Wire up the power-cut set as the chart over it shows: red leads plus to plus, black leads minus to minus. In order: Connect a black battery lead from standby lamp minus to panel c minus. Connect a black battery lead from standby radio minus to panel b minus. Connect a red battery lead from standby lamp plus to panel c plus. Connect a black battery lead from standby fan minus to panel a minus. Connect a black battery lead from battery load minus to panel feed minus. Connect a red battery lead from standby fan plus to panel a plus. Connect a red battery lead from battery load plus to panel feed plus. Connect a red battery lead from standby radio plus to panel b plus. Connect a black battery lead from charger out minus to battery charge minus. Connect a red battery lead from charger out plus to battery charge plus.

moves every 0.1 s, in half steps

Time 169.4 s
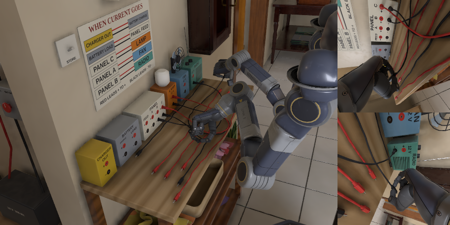C533 R561682612532572561411500546001t518535606i519558608m506545562r490543556l478541551e609675514 L518682477467573440588501453000t519464606i519443608m507455563r490457556l478458551e556673424

R529496482505500497500 L569496464494498501500e583524486
R527496486505502497500 L559496467492500502500e578518486
R519496490504502498500 L546498471e561512486
R513494491504500498500 L534498480496500502500t502483490i504517489m500499499e545506490
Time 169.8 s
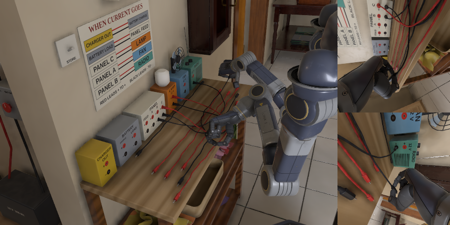C533 R566681609533569564411500546001t518535606i519558608m506545562r490543556l478541551e614676510 L531681471467570437588500453000t519464606i519443608m507455563r490457556l478458551e573677421

R511496492 L531498482496500502500t501487493i503513492r500499499l500500499e538502491
R511496492504500498500 L532498483496500502500t501491496i502510495e537502489
R514496493 L534496482496500502500e538500491
R511492490504498498500 L527492486495502503500e532500492
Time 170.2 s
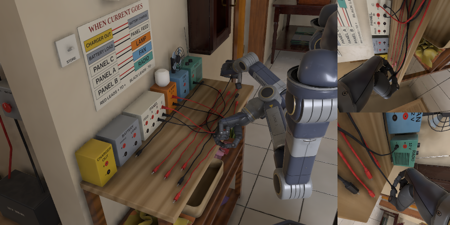C533 R569680608534568565411500546001t518535606i519558608m506545562r490543556l478541551e616677509 L538680467466568435588500453001t519464606i518443608m507454562r490457555l478458550e581678418

R505478488507490496500 L506480499491510505500t500491495r500500501e521498500
R493468490511482494500 L479470516489518506500e511498512
R478464496512478496500 L449464531491522505500
R465464498510476497500 L428462544494522505500t501490495i502510494l501500501
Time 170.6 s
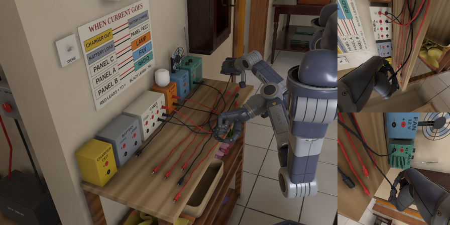C533 R567674607528562573407500536001t518535606i519558608m506545562r490543556l478541551e618677508 L533674470456562435583500444001t519465606i519443608m507454562r490457556l478458550e584677421

R461464495508476498500 L422462550494524505500t501488493i503512492
R464468492506474499500 L428468549494526505500t501485492i503514491
R469476484504470498500 L445476542497530504500t502484490i504516489
R474482480504468498500 L460484535499534503500t502482489i504518488
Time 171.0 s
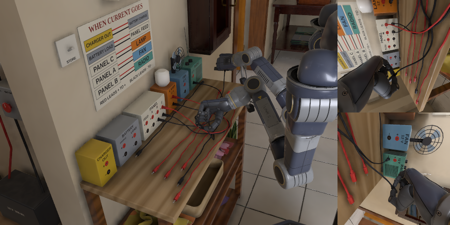C533 R558668606513558580401501516001t518535606i519558608m506545562r490543556l478541551e615677510 L518668481443558442571499429001t519464606i518443608m507454562r490457556l478458551e583676429

R475484477503466501500 L468488530501538502500t502480487i504519486
R475488475500464500500 L474492527501538502500t502480488
R475492470500462500500 L475494526502538499500
R475494470500464500500t501510494i501490494 L476496528502538499500
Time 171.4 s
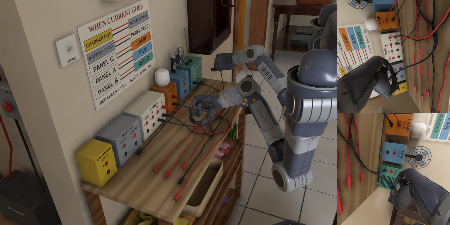C533 R552665600491557582401501489001t518535606i519558608m506545562r490543556l478541551e616677511 L511666488429558460548499413000t519464606i519443608m507454562r490457556l478458551e582676426

R475494470498464501500 L476496528501538502500
R475494470498464501500t501508496i501492496 L475496529500536500500
R477496469500464500500t501511494i502491494 L475494529502536499500
R475498470500464500500t502513493i503489493 L476494528502538499500
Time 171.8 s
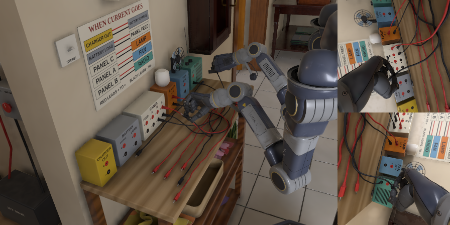C533 R545665594470558576407501463001t518535606i519558607m506545562r490543556l478541551e615676513 L505665496421558481523499403000t519464606i519443608m507454562r490457556l478458551e580676425

R477498474500464500500t501511494i502490494 L475498526502538499500
R476500476500462500500t502512493i501488493 L475502525501536502500
R477504478500462500500t502513492i499486491 L476504524501536502500
R474510480498464501500t503516491i501484490 L476510524501536497500
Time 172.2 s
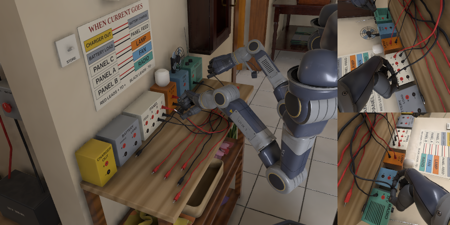C533 R539665588450557565421501438000t518536606i522558608m506545562r490543556l478541551e613675518 L499665503418557503495499400000t519464606i519443608m507454562r490457556l478458551e578676427

R468518483495466496500 L471520527499536494500
R460532485494468492500t502512493i502489493r500500499l500501499 L465532532499534489500
R452550491489470488500t501509495i501493496m500501499 L461550534497532486500
R446568497487472484500m500501500 L460566532495532482500t501483490i503518488
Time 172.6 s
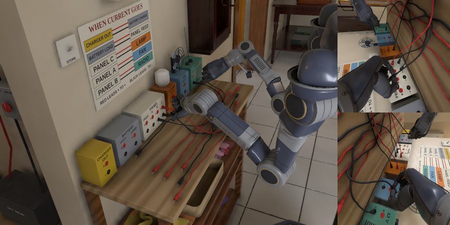C533 R530673585439563548439501421001t519535607i519557607m506545562r490543555l478542550e607672525 L491673511426564522470499405000t519464606i519443608m507454562r490457556l478458551e571674433

R446574504489472483500i501492495l500500501 L459574529494530480500t502481488i504519486
R452568507490478485500t501512493i502490494m500500501r500500501 L461568525495524482500
R464546510491488487500t501514492i502488493 L469548518494514485500
R477528508494496489500t501516490i503486491 L477528512494504489500
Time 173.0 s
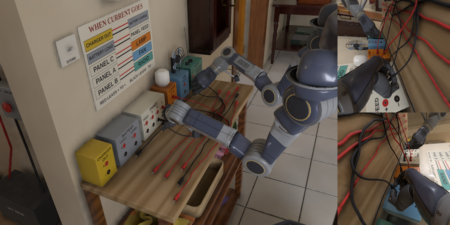C533 R519688586441574532452500412002t519535607i518557607m506546563r490543556l478542551e600666534 L483688517440574531454500411000t519464606i518443608m507454562r490457556l478458551e561669440

R485514506496500493500t502518489i504485490 L486514507496500493500
R490508503497502495500t501515491i503487492r500500499 L492508502498500496500t502484491i504517489r500500499
Rt501510494i502491495m500500499l501500499 L496502500499500498500t501488494i503513492l500500499
Rt500509495i501493496 Lt500492496i502510494
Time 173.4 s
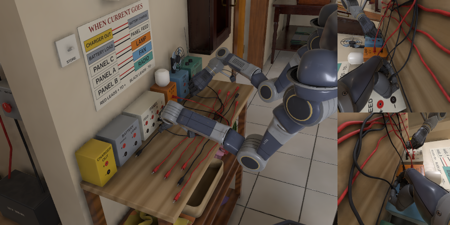C533 R517690587444577531452500412002t519535607i518557607m506546563r490543555l478542551e598663536 L481690519443577529454500411000t519464606i518443608m507454562r490457556l478458551e558667443

hold
hold
hold
R496496505497490495500 L497504499498502496500
